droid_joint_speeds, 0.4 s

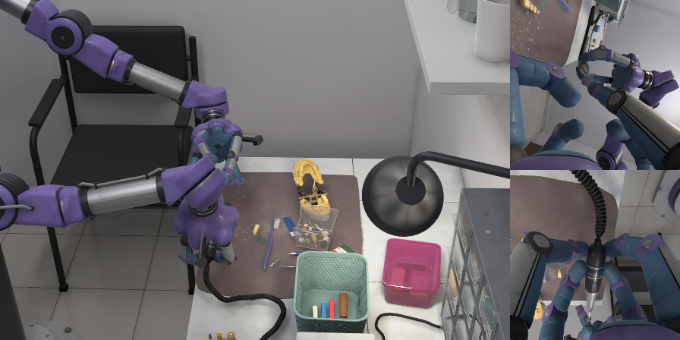R joints 26 28 73 88 -123 -85, 622 -413 68, 7 34 -94, -55 80 24, 28, tips 0 -24 176, 26 2 177, 3 23 176, -21 -6 175. L joints 52 -18 15 96 -82 155, 674 -238 128, -2 -97 -22, 86 -13 50, 14, tips 0 0 179, 34 0 132, 0 -34 132, -34 0 132. Camera 533 -1718 1186, 12 81 -57, 99 -16 -2

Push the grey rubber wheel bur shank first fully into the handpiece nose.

[0.03, -0.07, 0.05, -0.01, -0.07, 0.10, 0.94, 0.002, 0.000, 0.000, 0.000, 0.000, 0.000, -0.003, 0.000, 0.000, 0.000, 0.000, 0.000, 0.00, 0.00, -0.01, 0.00, 0.00, 0.00, 0.93, 0.000, 0.000, 0.000, 0.000, 0.000, 0.000, 0.000, 0.000, 0.000, 0.000, 0.000, 0.000]
